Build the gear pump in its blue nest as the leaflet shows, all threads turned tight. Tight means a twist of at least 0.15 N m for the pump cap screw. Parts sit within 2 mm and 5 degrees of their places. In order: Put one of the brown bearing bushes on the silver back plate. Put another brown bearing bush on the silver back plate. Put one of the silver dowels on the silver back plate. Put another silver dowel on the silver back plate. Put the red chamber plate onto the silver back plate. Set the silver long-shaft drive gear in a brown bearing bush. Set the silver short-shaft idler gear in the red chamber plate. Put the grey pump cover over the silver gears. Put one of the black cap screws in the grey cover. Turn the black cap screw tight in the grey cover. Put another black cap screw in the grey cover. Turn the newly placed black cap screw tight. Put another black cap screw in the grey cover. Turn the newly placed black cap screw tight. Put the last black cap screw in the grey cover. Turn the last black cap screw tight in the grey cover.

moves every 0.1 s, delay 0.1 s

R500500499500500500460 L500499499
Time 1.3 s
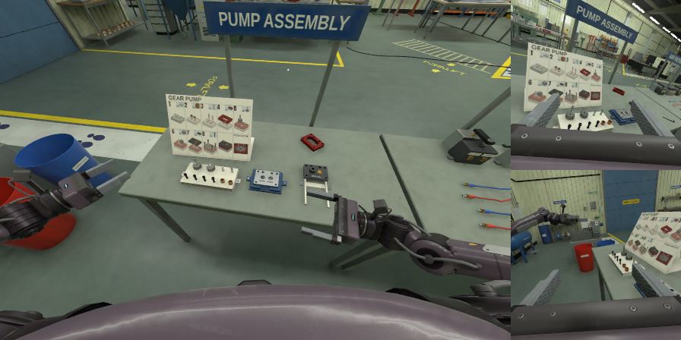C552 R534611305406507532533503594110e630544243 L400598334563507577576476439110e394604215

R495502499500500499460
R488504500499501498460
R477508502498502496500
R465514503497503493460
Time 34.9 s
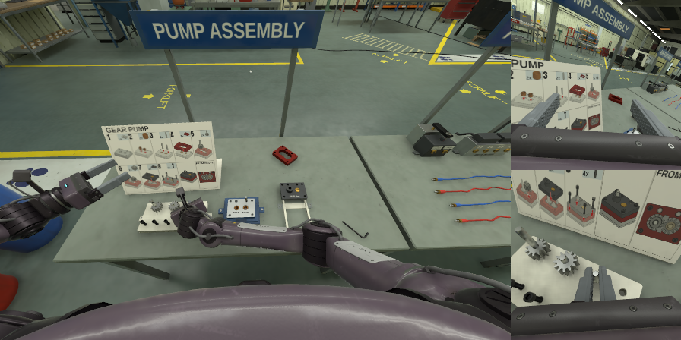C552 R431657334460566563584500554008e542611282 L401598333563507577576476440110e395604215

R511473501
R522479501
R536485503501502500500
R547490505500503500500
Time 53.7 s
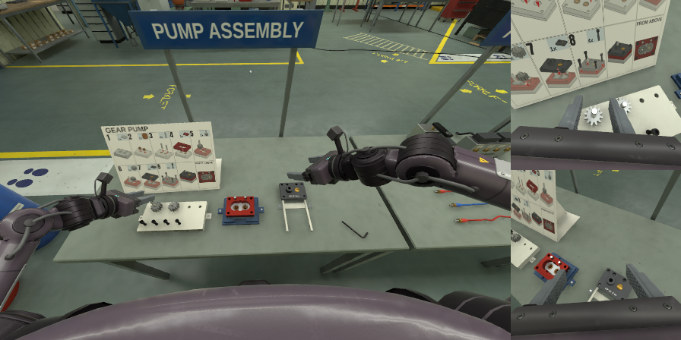C552 R540602340458569559582501557092e629548252 L399640334525572565593500465040e386596214

R538469505499518499500
R538469505499518499500
R537469504499518499500
R535471503499517499500
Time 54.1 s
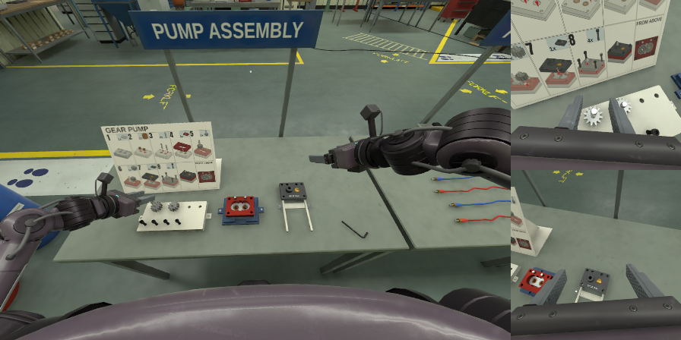C552 R555591341474570567594501535092e630549248 L399640334525571565594500465040e386596214

R532474503499515499500
R524480503499511499500
R516487501500508499500
R508493500
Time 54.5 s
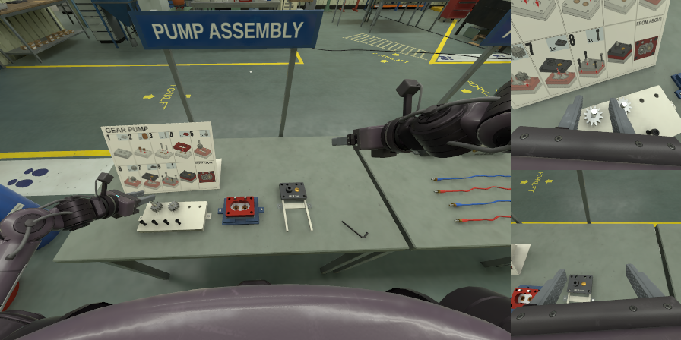C552 R568580343490571570599501514092e629547248 L399640334525571566594500465040e386596215

hold
hold
hold
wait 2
R500501499 L500499498
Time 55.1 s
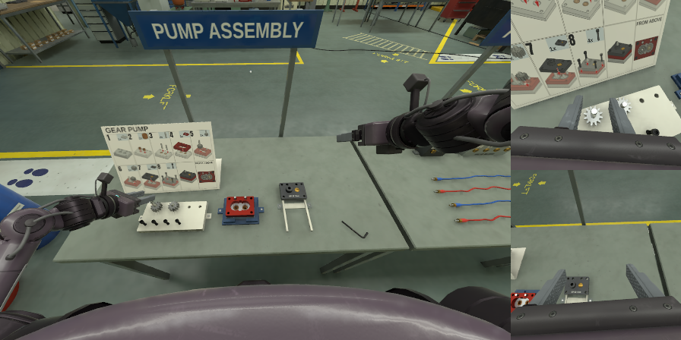C552 R570578343493571570599500510092e629547248 L399640334525571565594500465040e386596214

hold
R500500499
L501499499
hold
L500500499500500500484
L499505499
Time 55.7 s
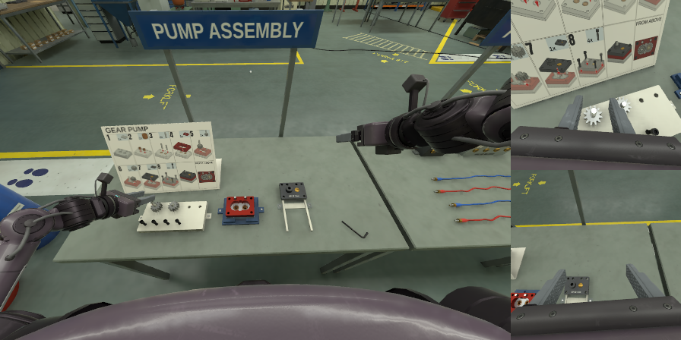C552 R570578343493571570599500510092e629547249 L400640334525572565594500465040e386596214

L499512499500500499500
L500517498
L500519498500499500500
L500518499
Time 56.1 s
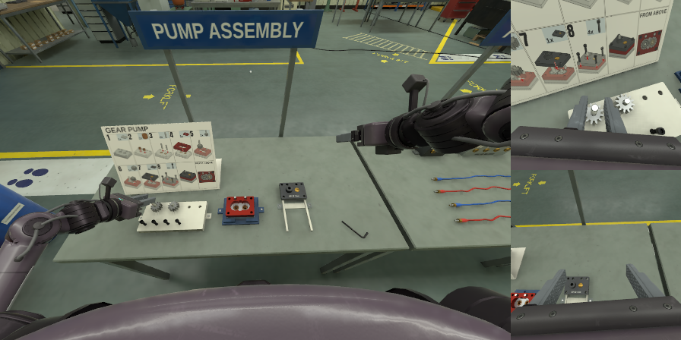C552 R570578343493571570599500510092e629547249 L399646334525571565594499465024e387597214

L500514499
L500507499
hold
hold
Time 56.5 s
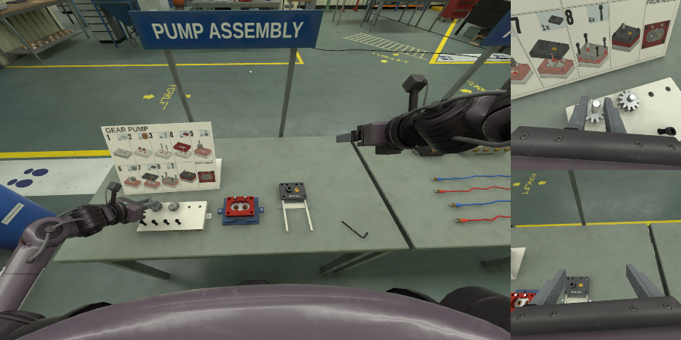C552 R570578343493571570599500510092e629547249 L399651334524572565594500465024e388598214

L500499499500500500476
hold
hold
hold
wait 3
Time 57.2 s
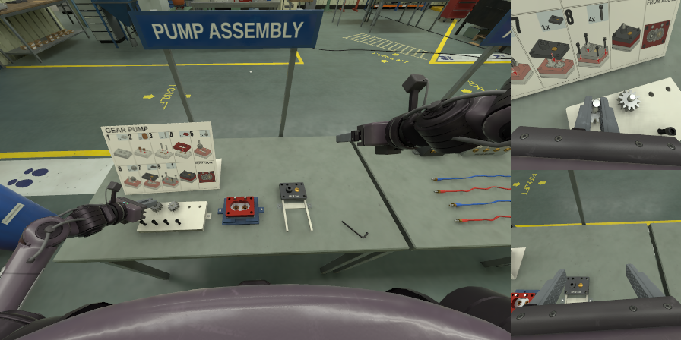C552 R570578343493571570599500510092e629547249 L399651334525572565594500465011e388598214

hold
L501489499
L502478499e497497501
L507471499e497497502
L516470499e497498502
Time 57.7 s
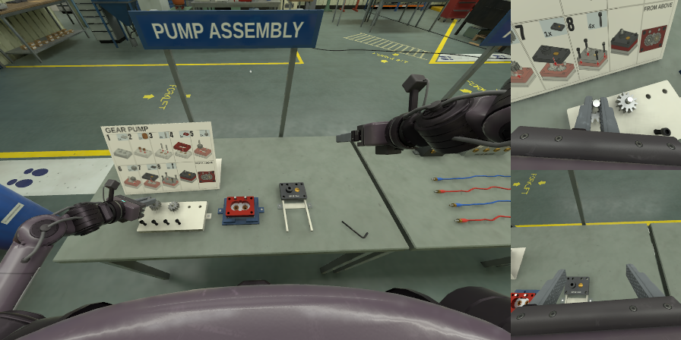C552 R570578343493571570599500510092e630547248 L400645334524572565594500465011e388597214

L532476498e500501502
L545485498e503505503
L551492499e505508506
L553495499
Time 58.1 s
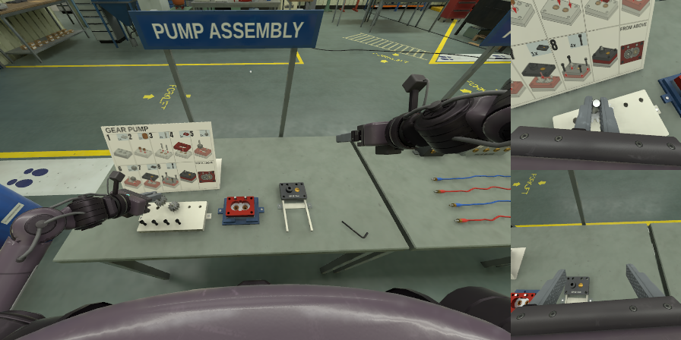C552 R570578343493571570599500510092e630547249 L412637333524572565594500465011e388598214

L552496498
L552496498
L552496498e511516516
L552496498e516520518
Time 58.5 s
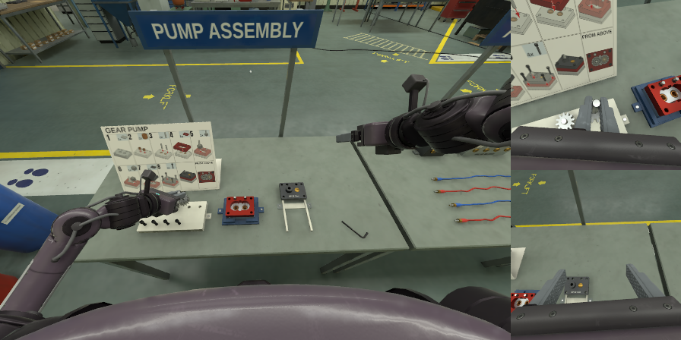C552 R570578343493571570599500510092e629547249 L438636333524572565594500466011e392604220

L552497498e518520518
L552497498e520520519
L552496498e522519519
L551497498e519515519
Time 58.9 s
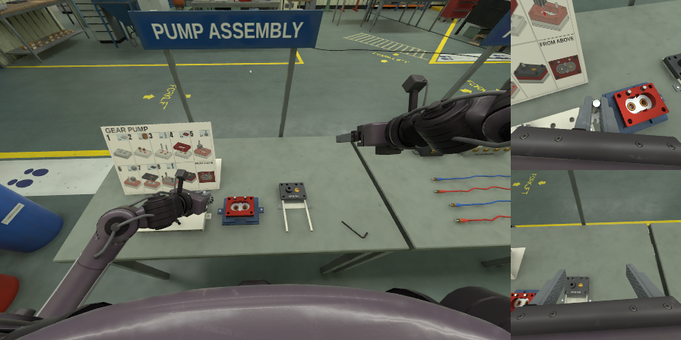C552 R570579343493571570599500510092e629547248 L458635333524572565594500466011e398611226

L546503498e507506521
L539509498e496499525
L522514498e490494520
L507515498e490493510
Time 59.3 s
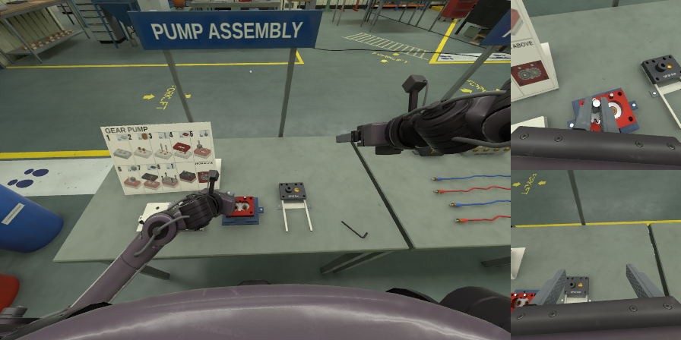C552 R570579343493571570599500510092e629547248 L480637332524572565594500465011e400613238

L500510498e494496503
Le498499501
hold
hold
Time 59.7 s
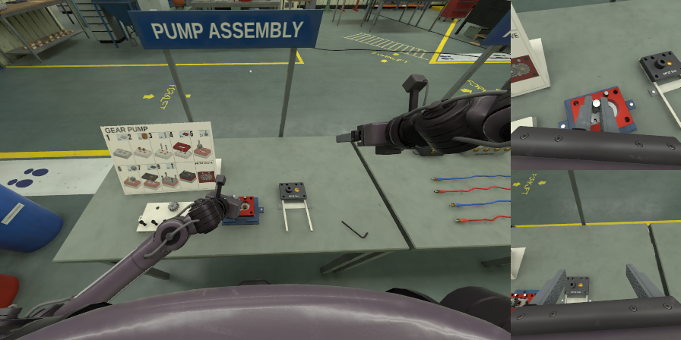C552 R570578343493571570599500510092e629547248 L481641332524572565594500465011e398612239

L498505499
L497511499
L498512499
L498512499
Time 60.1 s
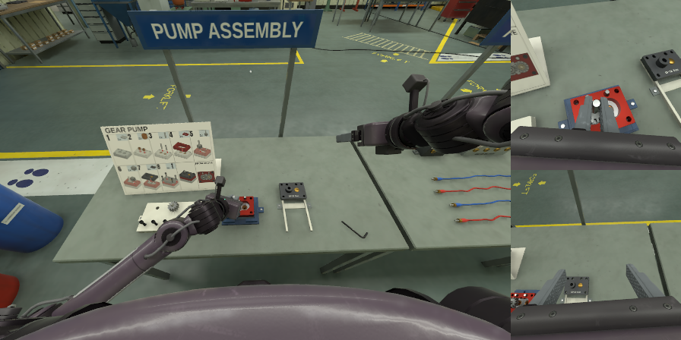C552 R570578343493571570599500510092e629547248 L480644332524572565594500465011e396610239

L499513498500501501500
L499510499
L499505499500500500500
hold
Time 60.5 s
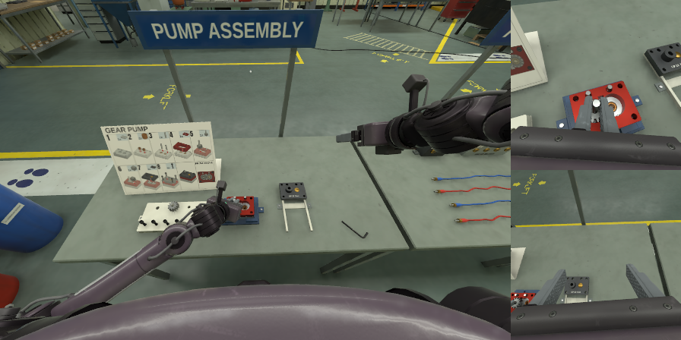C552 R570578343493571570599500510092e629547248 L480649332525572565593500465011e396610240

L499501498
hold
L499502498500500500510
L499502498500500500509
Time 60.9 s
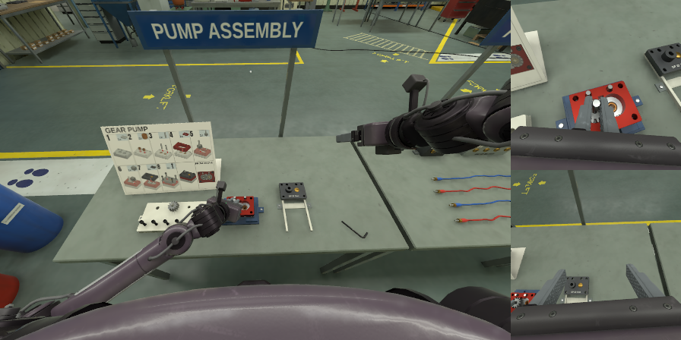C552 R570578343493571570599500510092e629547248 L480649332525571566594500465011e395610240

hold
L499502499499500501500
hold
hold
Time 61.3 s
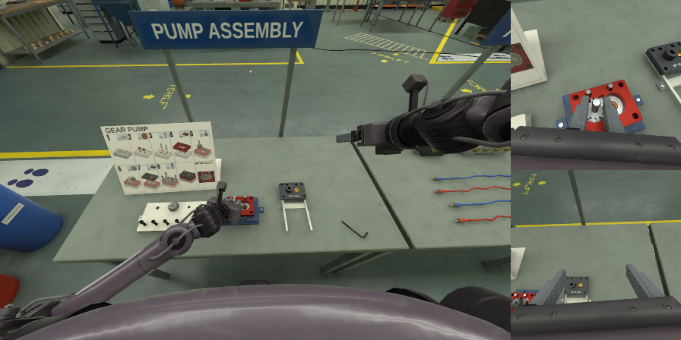C552 R570578343493571570599500510092e629547248 L480649332524572565594501465020e396610240

hold
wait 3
L500491499
L498482499500500499520e505504496
L491473499e507505489
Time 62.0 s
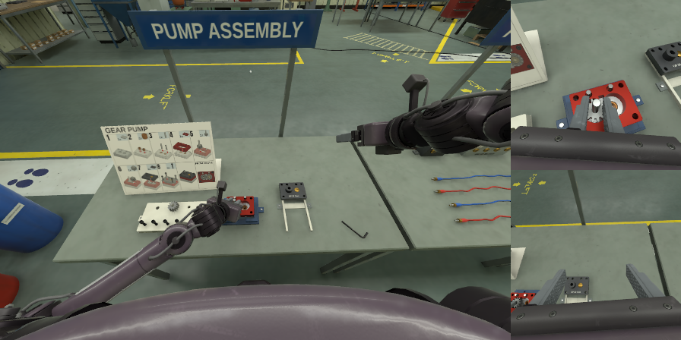C552 R570578343493571570599500510092e629547248 L480648332524572565594501465020e396610240

L480469499500499500500e509507484
L463479499500498500500e503502479
L449494500500497500500e491492477
L444502501500497500500e481483479
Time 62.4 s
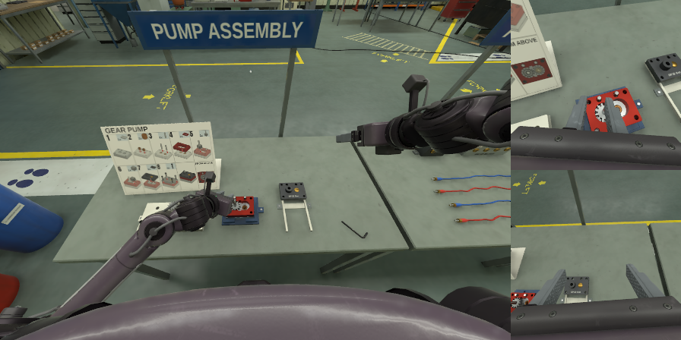C552 R570579343492571570599500510092e629547248 L468637332523572566594500467040e396610230

L444504501500498500500e478478481
L445505501500498500500e479476482
L445505501500497500500e481475482
L445505500500497501500e485477483
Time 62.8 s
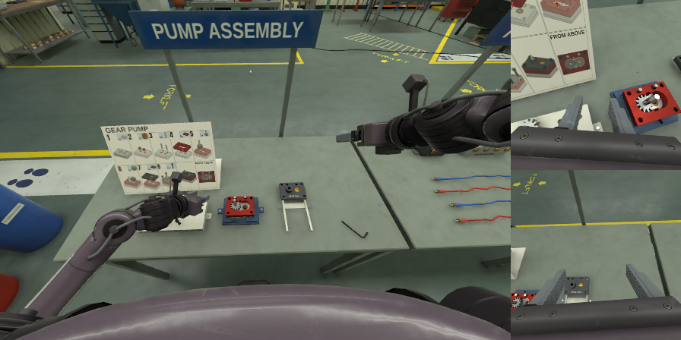C552 R570578343493571570599500510092e629547248 L444639333521572566595499470040e387599221

L446505500500497501500e489481485
L450509500500497500500e494487487
L457514501e498493490
L473516500
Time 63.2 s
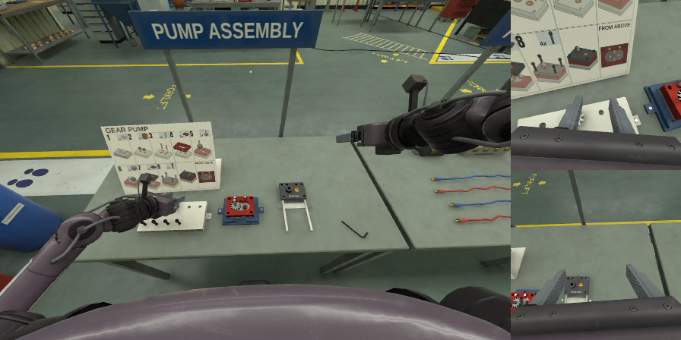C552 R570578343493571570599500510092e629547249 L424642334519572567596500474040e384593216

L489516499500499501500
L498510499
hold
hold
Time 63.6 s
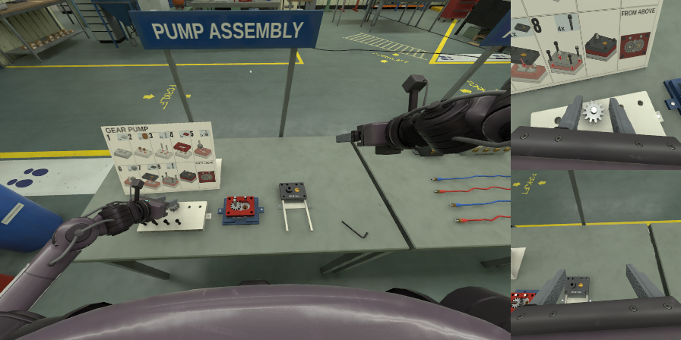C552 R570578343493571570599500510092e629547249 L417648334517572567597500475040e384593214

L500499499
L500501499500500500484
L499506499
L499512499
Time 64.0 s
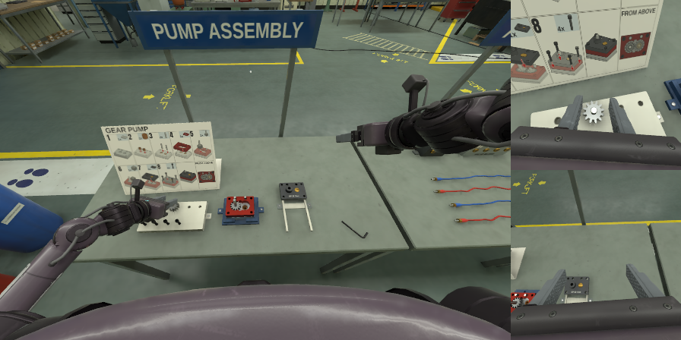C552 R570578343493571570599500510092e629547249 L417649334517572567597500475040e385594214

L499515499
L499514499
L500508498
L500502498
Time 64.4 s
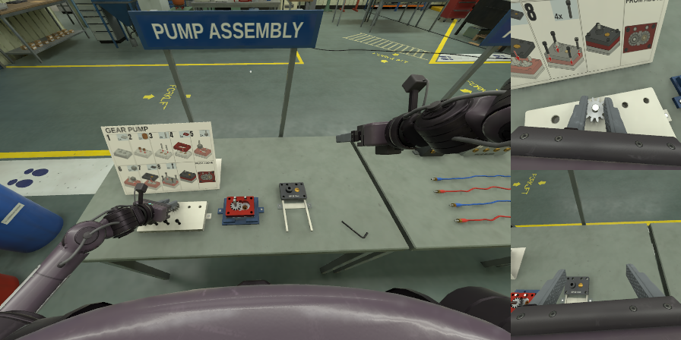C552 R570578343493571570599500510092e629547249 L416655334517572567597500475024e386595214

hold
L500500499501500499476
hold
L500499499500500500500
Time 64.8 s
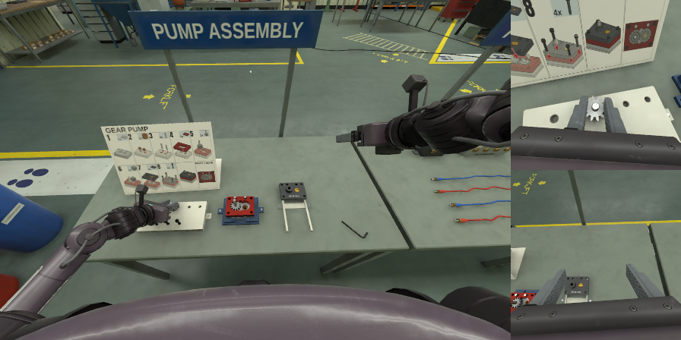C552 R570578343493571570599500510092e629547249 L416655334518572567597500475024e386595214

hold
hold
hold
hold
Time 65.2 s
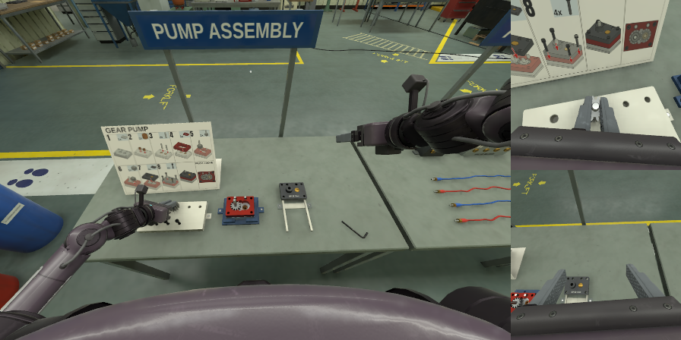C552 R570578343493571570599500510092e629547249 L416655334518572567597500475011e386595214

hold
L500489499
L502478499
L512473499500499500500
L524474499500498500500e501505505
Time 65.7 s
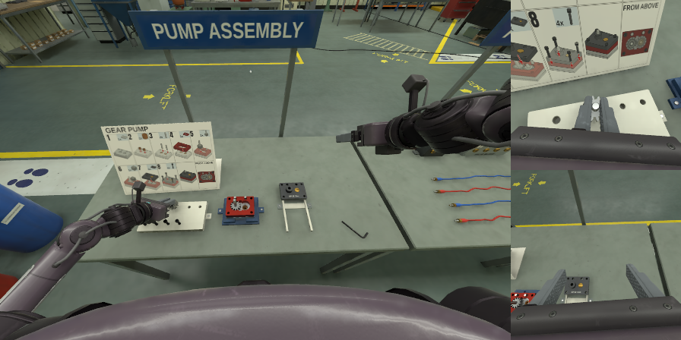C552 R570578343493571570599500510092e630547248 L419648334517572567597500475011e384593214

L537477499500496500500
L547482498500495500500
L551484498501495500500e514522516
L551485498501495500500e519526517
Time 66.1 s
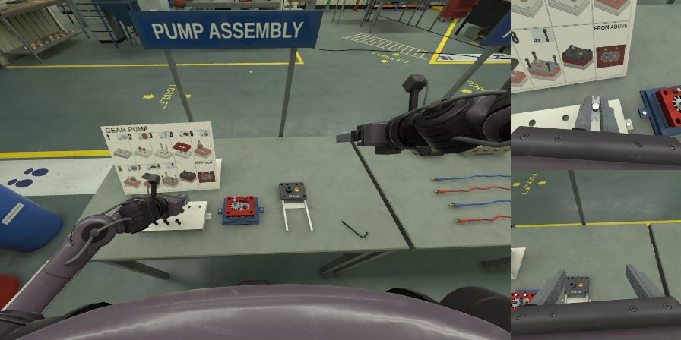C552 R570578343493571570599500510092e629547249 L437640334512572568598500482011e388600219

L551485498500495500500e521526521
L550485498500495499500e517520527
L549486498501495499500e507510535
L547487498501496499500e498500549
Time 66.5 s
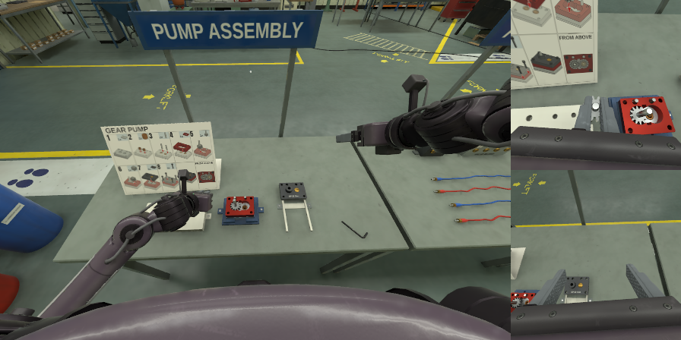C552 R570579343493571570599500510092e629547249 L459634333507572569600500490011e394608231

L545489497500496500500e497494561
L543490497500496500500e507494565
L544495496500496500500e517495563
L544502498500496500500e525496557
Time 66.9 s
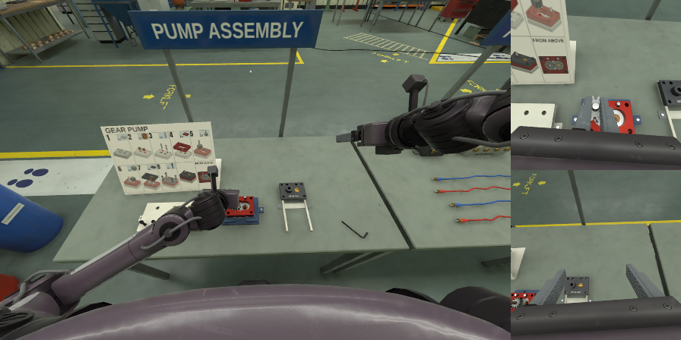C552 R570578343493571570599500510092e629547248 L479630332501572570600501497011e396605259

L537516497499497499500e522495544
L520529497e509489529
L505532497e500486519
L498526498e498489512
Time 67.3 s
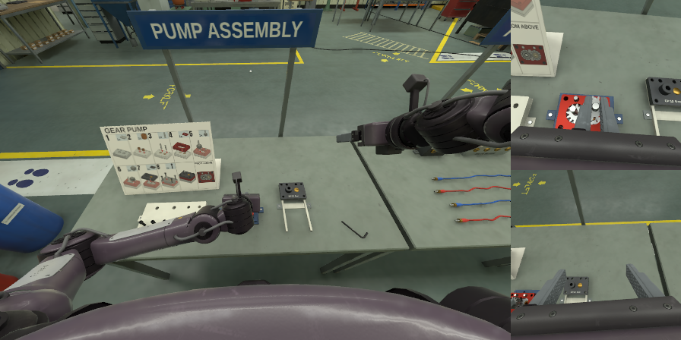C552 R570578343493571570599500510092e628547248 L489640332500572569600500500011e400600274

L497516498e499495506
L499506498e499499502
L500501498500500500500
hold
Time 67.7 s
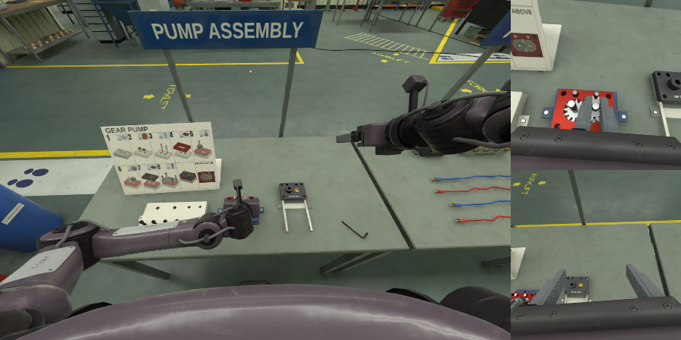C552 R570579343493571570599500510092e629547248 L489645332500572569600500500011e401598276

hold
hold
hold
hold
hold
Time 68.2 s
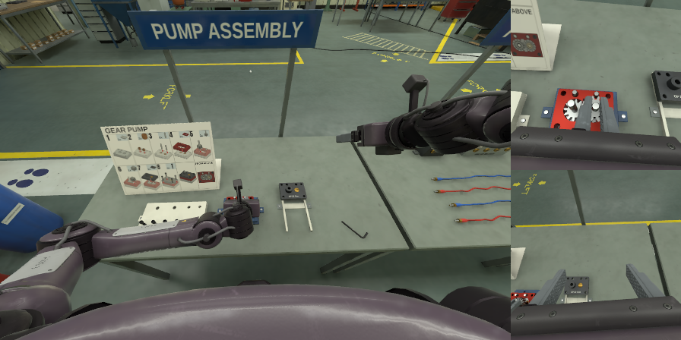C552 R570579343493571570599500510092e629547248 L489645332500572569600500500011e400598276

L499504499501499500500
L499510500501498500500
L499512500
L499512498
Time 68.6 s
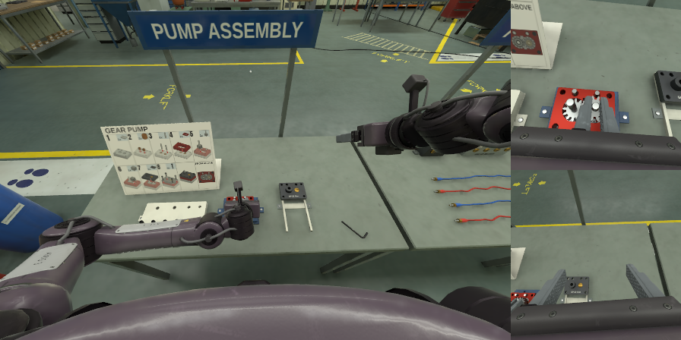C552 R570579343493571570599500510092e629547248 L489648332499572570600500502011e401597279

L498512498
L499510499
L499506499
hold
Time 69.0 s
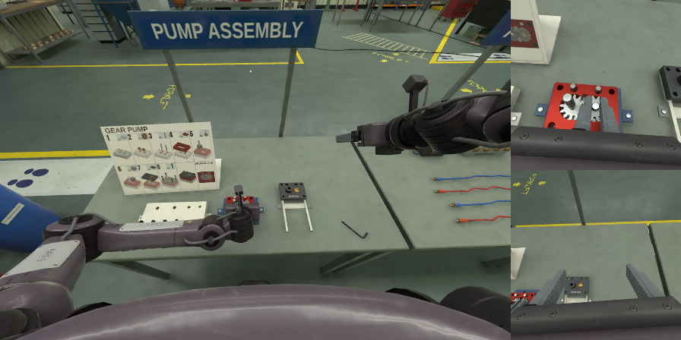C552 R570579343493571570599500510092e629547248 L489653332499572570600500502011e402596280

hold
L499500498500500500510
L499500498500500500508
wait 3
L499500499
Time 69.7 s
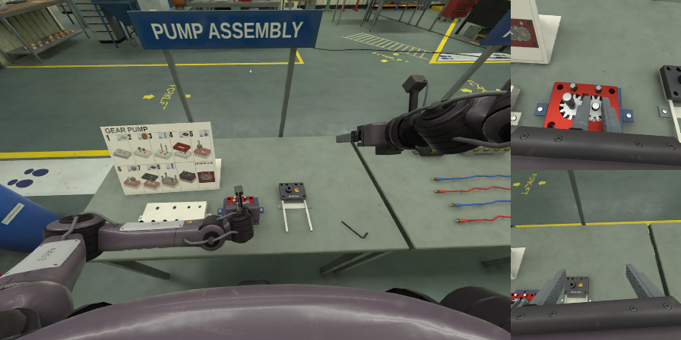C552 R570579343493571570599500510092e629547248 L489653332499572570600500502019e402596280

hold
hold
hold
L499491499
L500482499
